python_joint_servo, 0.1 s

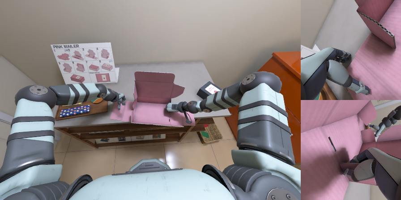R joints 102 31 14 101 -26 7 -119, 489 -165 815, 43 -2 -90, 17 98 6, 0, tips 12 31 104, 17 40 104, 3 42 103, -10 43 101. L joints 95 28 48 83 29 10 -50, 561 170 820, -15 4 -99, -95 28 15, 81, tips 13 11 103, 18 -89 104, 3 -89 106, -11 -90 102. Torso joints 774. Base. Head -4 56. Camera 119 -3 1496, 56 -4 -83, -7 -100 0
right.servo_j([1.782, 0.545, 0.242, 1.770, -0.458, 0.126, -2.083])
right.gripper.move(0.000)
right.move_thumb(0.012, 0.031, 0.104)
right.move_index(0.017, 0.040, 0.104)
right.move_middle(0.003, 0.042, 0.103)
right.move_ring(-0.010, 0.043, 0.101)
left.servo_j([1.652, 0.490, 0.838, 1.450, 0.512, 0.167, -0.875])
left.gripper.move(0.081)
left.move_thumb(0.013, 0.011, 0.103)
left.move_index(0.018, -0.089, 0.104)
left.move_middle(0.003, -0.089, 0.106)
left.move_ring(-0.011, -0.090, 0.102)
torso.move(0.774)
base.move(0.000, 0.000, 0.000)
head.move(-0.070, 0.976)

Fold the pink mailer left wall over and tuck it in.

right.servo_j([1.773, 0.535, 0.238, 1.750, -0.443, 0.108, -2.073])
right.move_thumb(0.016, 0.057, 0.091)
right.move_index(0.016, 0.027, 0.097)
right.move_middle(0.004, 0.038, 0.101)
right.move_ring(-0.010, 0.040, 0.100)
left.servo_j([1.652, 0.498, 0.836, 1.465, 0.517, 0.174, -0.865])
left.move_thumb(0.013, 0.011, 0.104)
left.move_index(0.019, -0.089, 0.104)
left.move_middle(0.003, -0.090, 0.105)
torso.move(0.773)
